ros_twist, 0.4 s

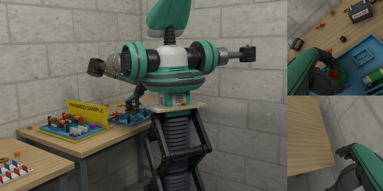R 417 -373 192, 0 0 -100, 98 -17 0, 96, tips 15 -12 123, 21 106 124, 4 106 125, -13 107 122, -28 104 102. L 416 78 30, 1 1 -100, -86 -51 -2, 33, tips 16 -22 124, 24 -69 125, 6 -69 125, -10 -43 55, -22 -42 51. Base. Camera -1257 651 502, 91 -36 -20, -37 -93 -3

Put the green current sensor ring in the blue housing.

right_twist: {linear: {x: 0.000, y: 0.000, z: 0.000}, angular: {x: 0.00, y: 0.00, z: 0.00}}
right_gripper: {position: 0.096}
right_thumb: {thumb_x: 0.000, thumb_y: 0.000, thumb_z: 0.000}
right_index: {index_x: 0.000, index_y: 0.000, index_z: 0.000}
right_middle: {middle_x: 0.000, middle_y: 0.000, middle_z: 0.000}
right_ring: {ring_x: 0.000, ring_y: 0.000, ring_z: 0.000}
right_little: {little_x: 0.000, little_y: 0.000, little_z: 0.000}
left_twist: {linear: {x: 0.000, y: 0.000, z: -0.024}, angular: {x: 0.00, y: 0.00, z: 0.00}}
left_gripper: {position: 0.018}
left_thumb: {thumb_x: 0.000, thumb_y: 0.000, thumb_z: 0.000}
left_index: {index_x: 0.000, index_y: 0.000, index_z: 0.000}
left_middle: {middle_x: 0.000, middle_y: 0.000, middle_z: 0.000}
left_ring: {ring_x: 0.000, ring_y: 0.000, ring_z: 0.000}
left_little: {little_x: 0.000, little_y: 0.000, little_z: 0.000}
cmd_vel: {linear: {x: 0.000, y: 0.000}, angular: {z: 0.000}}
